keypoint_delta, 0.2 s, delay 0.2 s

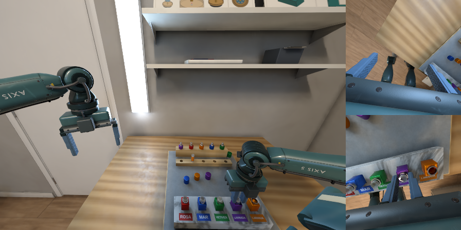R 238 448 264, 0 100 0, 100 0 -2, 22. L -246 242 304, 0 100 0, 91 0 41, 110. Base. Camera 547, 0 40 92, 100 0 0

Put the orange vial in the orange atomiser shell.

R500494501489499499509499499 L500500500 B500500500
